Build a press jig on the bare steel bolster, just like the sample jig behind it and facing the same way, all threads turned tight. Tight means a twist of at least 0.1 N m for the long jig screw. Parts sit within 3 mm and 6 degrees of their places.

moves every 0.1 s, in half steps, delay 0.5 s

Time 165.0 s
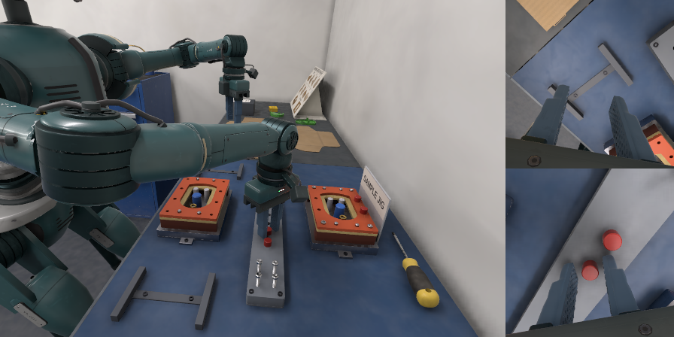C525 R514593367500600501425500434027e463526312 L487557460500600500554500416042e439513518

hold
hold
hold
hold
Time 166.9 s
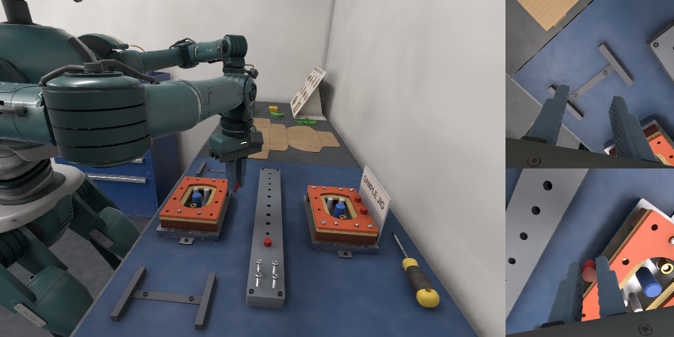C525 R493576388500600501425501434014e465518316 L487557460500600500554500416042e439513518

R500500500
hold
hold
R501506499
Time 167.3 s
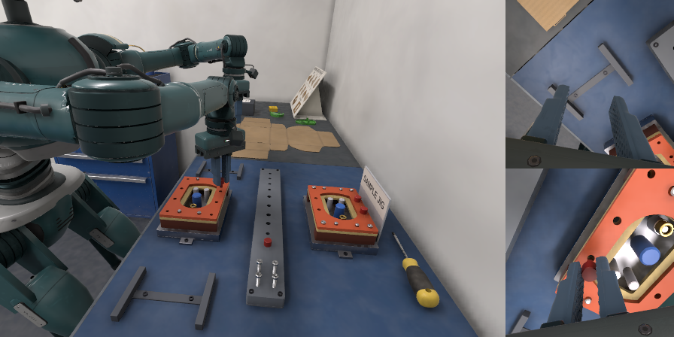C525 R484579396499600501425500434014e466519322 L487557460500600500554500416042e439513518

R501510499
R501512499
R501512499501502499500
R500518500
R500522500500500500500
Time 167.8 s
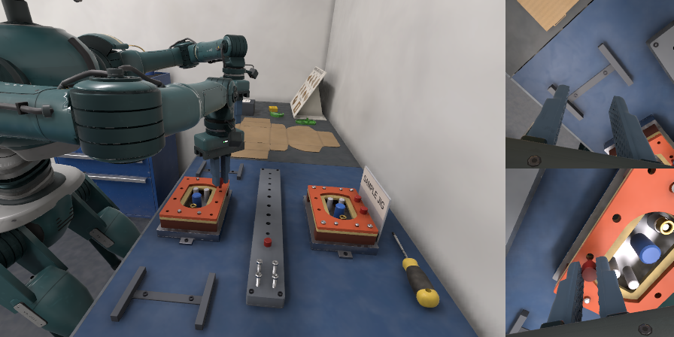C525 R484579397499600501425500434014e466519323 L487557460500600500554500416042e439513518

R500522500
hold
hold
hold
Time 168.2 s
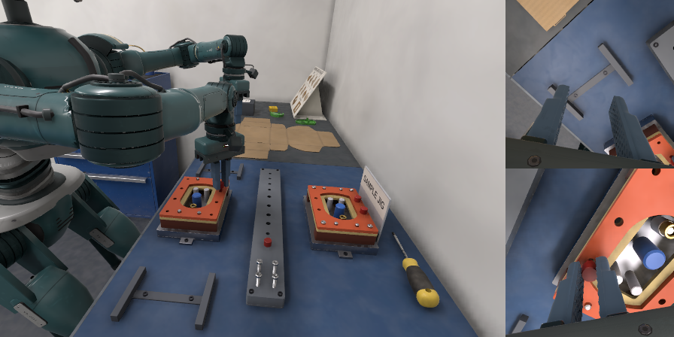C525 R484582396500600502425501434014e466521322 L486557460500600500554500416042e439513518

R500500500500500500510
R500500500500500500506
hold
hold
hold
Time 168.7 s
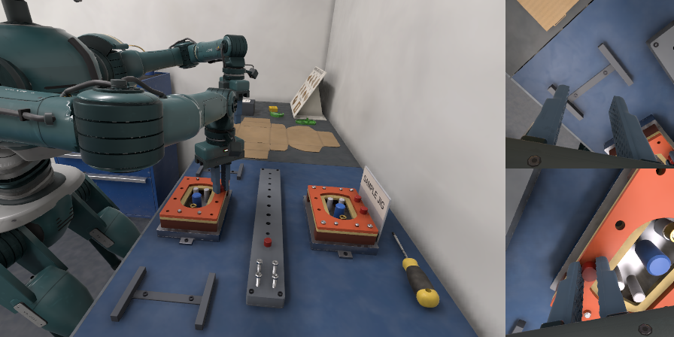C525 R484584396500600502425501434014e466522322 L486557460500600500554500416042e439513518

hold
R500482500
R503464497
R518460475500494500500
R536472450500490500500
R552484432500488500500
